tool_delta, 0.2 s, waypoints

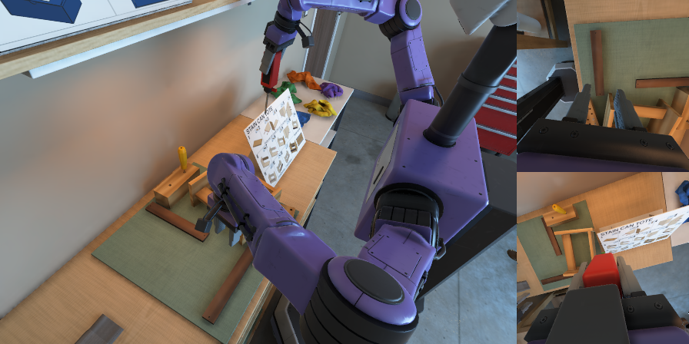R 66 347 822, -21 97 15, 57 0 82, 46. L -26 590 375, -2 100 -3, -74 0 67, 40. Base. Camera 874, 6 70 71, 100 -9 0

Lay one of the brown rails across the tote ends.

R500500499500500500490 L492490501500497482500 B500500500
